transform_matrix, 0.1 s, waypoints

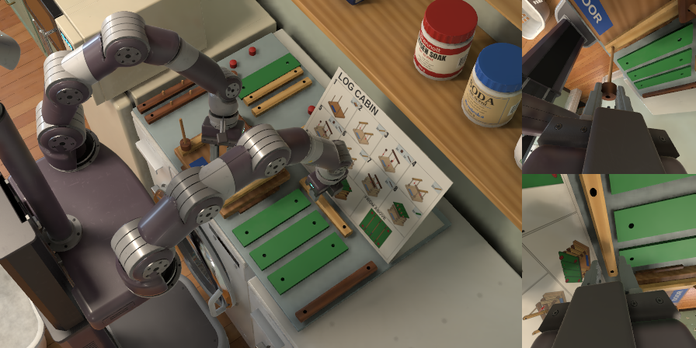R 550 -165 78, 0 18 -98, -100 0 0, 35. L 347 -25 213, -30 -30 -91, 71 -70 0, 27. Base. Camera -53 -846 1694, 27 43 -86, 82 -57 -3
right matrix: 0.003 -1.000 0.001 0.550 -0.984 -0.002 0.179 -0.165 -0.179 -0.001 -0.984 0.078; gripper: 0.035
left matrix: 0.636 0.713 -0.296 0.347 0.648 -0.701 -0.296 -0.025 -0.419 -0.003 -0.908 0.213; gripper: 0.027
base: 0.000 0.000 0.000

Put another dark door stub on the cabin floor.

right matrix: 0.007 -1.000 -0.001 0.549 -0.984 -0.007 0.177 -0.164 -0.177 0.000 -0.984 0.079
left matrix: 0.637 0.713 -0.294 0.347 0.648 -0.702 -0.296 -0.025 -0.418 -0.002 -0.909 0.207; gripper: 0.000
